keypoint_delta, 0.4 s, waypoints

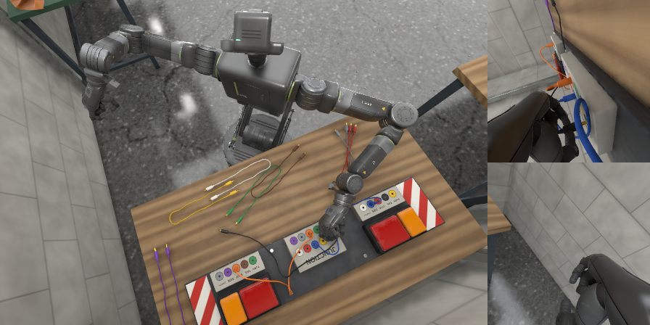R -549 740 447, 0 100 0, -72 0 -70, 15, tips 17 26 106, 17 68 108, 6 43 74, -10 40 67, -22 39 60. L 304 879 -20, 28 40 -87, 94 4 33, 2, tips 18 -34 106, 18 -57 108, 7 -45 62, -10 -44 55, -23 -42 51. Base. Camera 1781, -3 95 31, 100 4 0

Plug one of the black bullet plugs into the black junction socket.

R500500500497500498503500504t500500500i500500499m500500499r500500500l501500499 L500506500496499498504499501t502486493i503515490m500500501r500500500l500500500 B500500500
